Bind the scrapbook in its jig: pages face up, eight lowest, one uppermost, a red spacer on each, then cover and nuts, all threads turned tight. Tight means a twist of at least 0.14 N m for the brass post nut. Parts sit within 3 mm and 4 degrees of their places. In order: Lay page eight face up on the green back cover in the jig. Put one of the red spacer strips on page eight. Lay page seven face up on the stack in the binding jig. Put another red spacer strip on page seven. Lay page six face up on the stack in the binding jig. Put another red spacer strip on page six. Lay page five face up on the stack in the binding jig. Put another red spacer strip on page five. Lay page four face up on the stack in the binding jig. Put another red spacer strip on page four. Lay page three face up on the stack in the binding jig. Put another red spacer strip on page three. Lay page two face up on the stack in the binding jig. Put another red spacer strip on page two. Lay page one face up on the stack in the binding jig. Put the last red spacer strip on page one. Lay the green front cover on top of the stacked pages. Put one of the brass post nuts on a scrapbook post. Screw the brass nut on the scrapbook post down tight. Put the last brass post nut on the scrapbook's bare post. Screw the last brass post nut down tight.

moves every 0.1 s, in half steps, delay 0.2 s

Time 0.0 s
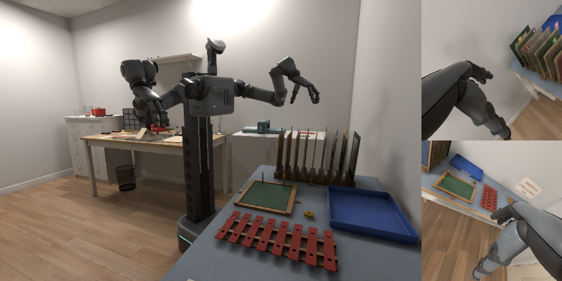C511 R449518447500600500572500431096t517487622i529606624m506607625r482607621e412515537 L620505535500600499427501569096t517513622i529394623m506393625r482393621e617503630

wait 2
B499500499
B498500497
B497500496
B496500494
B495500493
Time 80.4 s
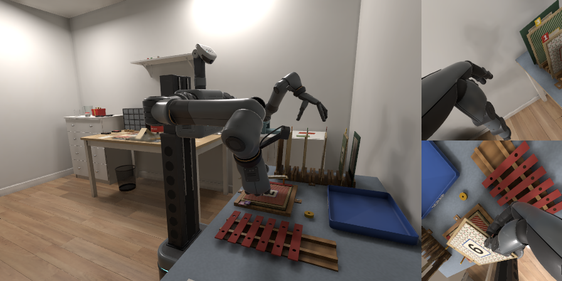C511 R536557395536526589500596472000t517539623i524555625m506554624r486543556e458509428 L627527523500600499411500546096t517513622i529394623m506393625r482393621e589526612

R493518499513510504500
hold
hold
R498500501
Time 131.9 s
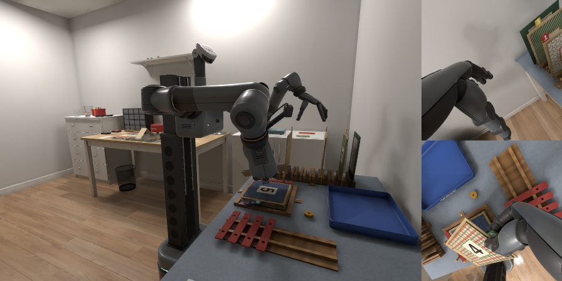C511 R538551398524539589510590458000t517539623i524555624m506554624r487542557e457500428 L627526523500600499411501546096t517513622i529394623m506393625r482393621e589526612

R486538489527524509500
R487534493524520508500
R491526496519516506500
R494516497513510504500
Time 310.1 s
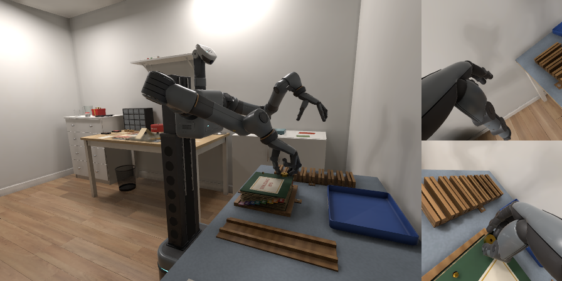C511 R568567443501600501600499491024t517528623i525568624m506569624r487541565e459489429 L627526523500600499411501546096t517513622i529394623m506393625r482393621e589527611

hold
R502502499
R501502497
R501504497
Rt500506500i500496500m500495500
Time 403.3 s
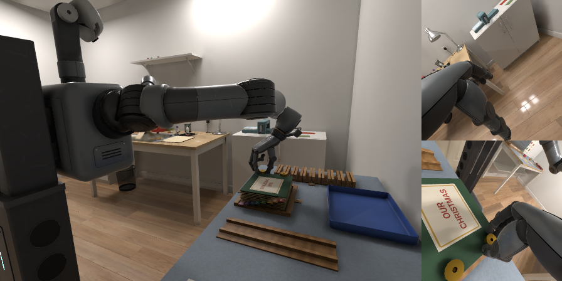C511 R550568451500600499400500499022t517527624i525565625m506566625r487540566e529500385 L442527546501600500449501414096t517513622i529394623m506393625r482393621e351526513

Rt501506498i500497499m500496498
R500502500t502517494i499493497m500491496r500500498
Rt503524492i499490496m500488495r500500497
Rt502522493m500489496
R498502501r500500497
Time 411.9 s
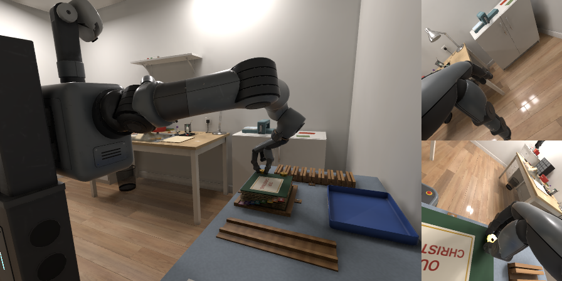C511 R550568452500600500432500573015t516531623i525560624m506565625r486543556e524492367 L442526545501600500449501414096t517513622i529394623m506393625r482393621e351526513

R501502502500508500500
R501502502500508500500
R502502504500508500500
R501502502500510500500t508530488m500482492
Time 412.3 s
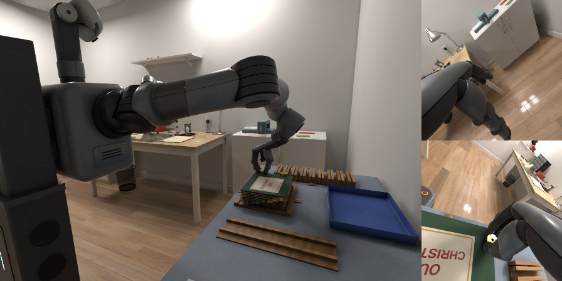C511 R550568452500600500435500576015t516531623i525560624m506565625r486543556e524491366 L442526545501600500449501414096t517513622i529394623m506393625r482393621e351526513

R501502502499516498500
R502502504499514498500
R503502501500508500500
R501500502500500500500
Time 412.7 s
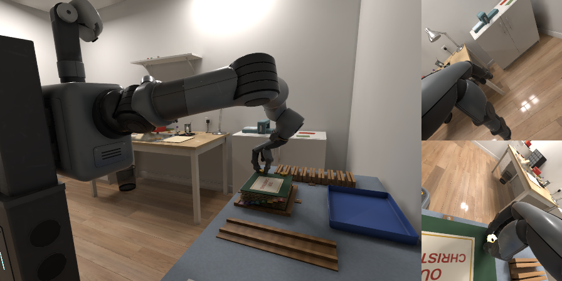C511 R550568452500600500440500580015t516531623i525559624m506565625r486543556e523490364 L442526546501600500449501414096t517513622i529394623m506393625r482393621e351526513

hold
hold
hold
hold
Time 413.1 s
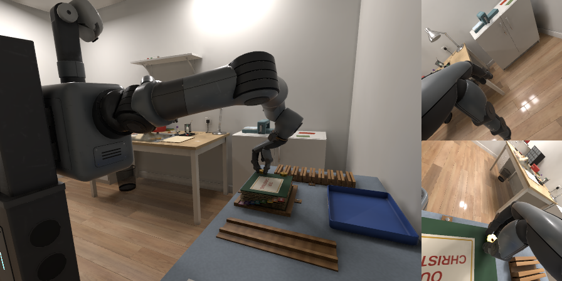C511 R550568452501600500441500581015t517531623i525559624m506564625r486543556e523490364 L442527546501600500449501414096t517513622i529394623m506393625r482393621e351526513

Rt507529489i499490496m500483492
Rt503515496i500495499m500492497
Rt499500500i500501500m500499500
Rt500499500m500501500
Rt500499500i500502500m500502500
Rt501499500i500502500m500502500
Rt500497500i500503500m500503500
R500502500t500493499i501508500m500506499r500499504
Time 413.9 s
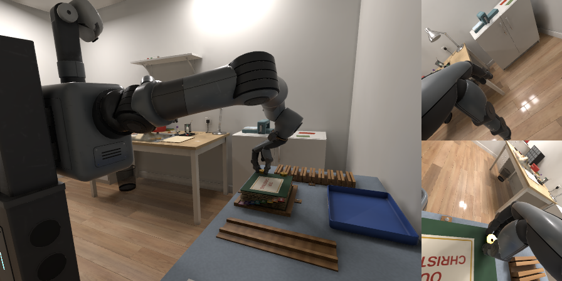C511 R550568452501600500442500581021t517528624i525562624m506567625r486543556e523490364 L442527546501600500449501414096t517513622i529394623m506393625r482393621e351526513

Ri501508500r500497506
Rt500494500m500502500r500498508
Rm500499500
R499492498t500500501m500500501r500500505
R501478497t501505499i500498500m500499499r500500502
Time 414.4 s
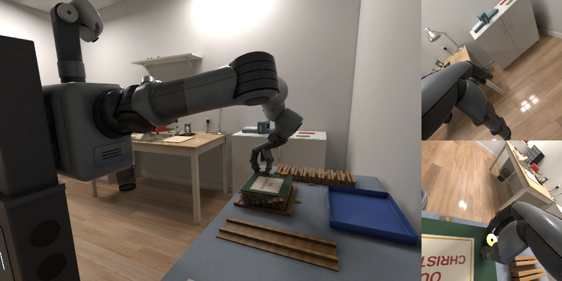C511 R550568452501600500442500581033t517522623i526570624m506572625r487540563e523490364 L442527546501600500449501414096t517513622i529394623m506393625r482393621e351526513

R500458500t500505499i500499500m500500499
R500440500t500498500i500504501m500504500
R497426499t500490501i501509501m500508501
R495416498t500489501i501510501m500508501r500500501
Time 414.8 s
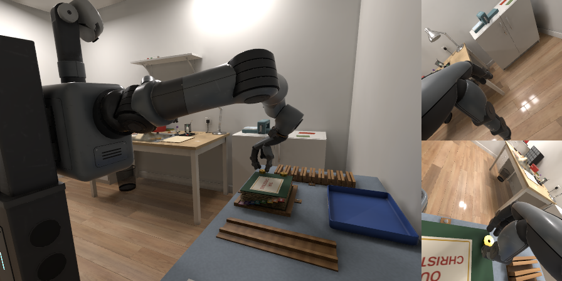C511 R550562452501600500442500581029t517525623i526570624m506571624r487540566e522488362 L442527546501600500449501414096t517513622i529394623m506393625r482393621e351526513

R482416491i501506500
R466424482
R450432474
R437440470
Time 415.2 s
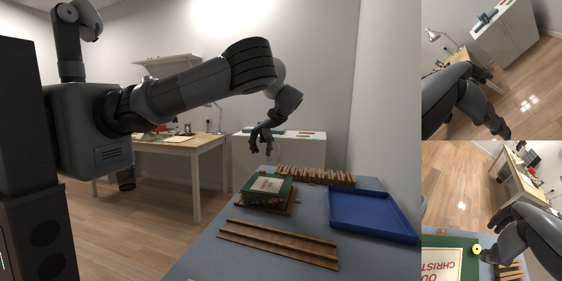C511 R547545451501600500442500581049t517514624i527580625m506579625r487540567e518482357 L442527546501600500449501414096t517513622i529394623m506393625r482393621e351526513

R433444467
R436450468
R449462475
R467474483
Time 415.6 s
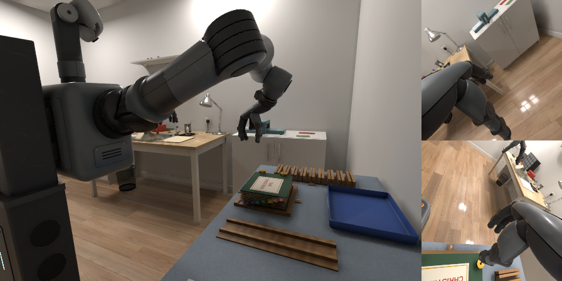C511 R534532444501600500442500581050t517514624i527580625m506580625r487540567e508474348 L442527546501600500449501414096t517513622i529394623m506393625r482393621e351526513

R482486491
hold
hold
hold
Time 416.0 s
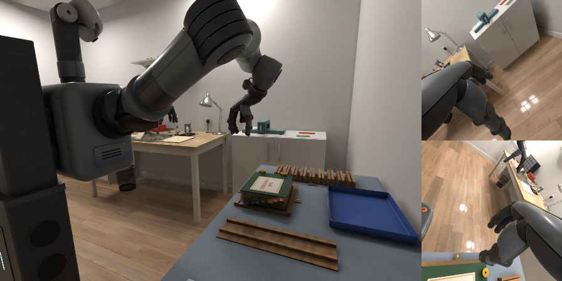C511 R527527441501600500442500581050t517514624i527580625m506580625r487540567e505472345 L442527546501600500449501414096t517513622i529394623m506393625r482393621e351526513

hold
hold
hold
hold
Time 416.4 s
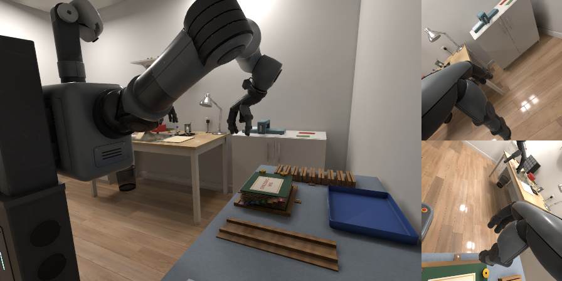C511 R527527441500600500442500581050t517514624i527580625m506580625r487540567e505472345 L442527546501600500449501414096t517513622i529394623m506393625r482393621e351526513

hold
hold
hold
hold
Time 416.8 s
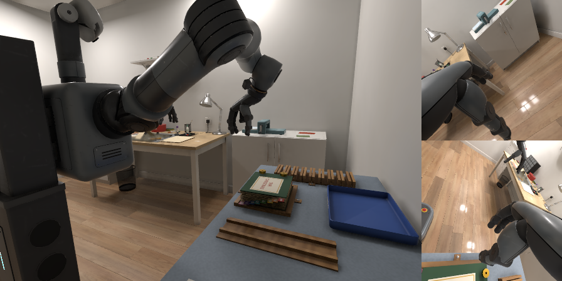C511 R527527441500600500442500581050t517514624i527580625m506580625r487540567e505472345 L442527546501600500449501414096t517513622i529394623m506393625r482393621e351526513

hold
hold
hold
hold
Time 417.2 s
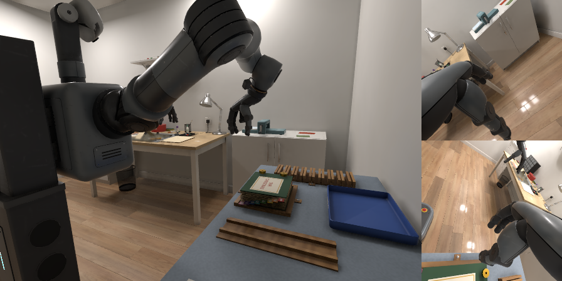C511 R527527441500600500442500581050t517514624i527580625m506580625r487540567e505472345 L442527546501600500449501414096t517513622i529394623m506393625r482393621e351526513

done
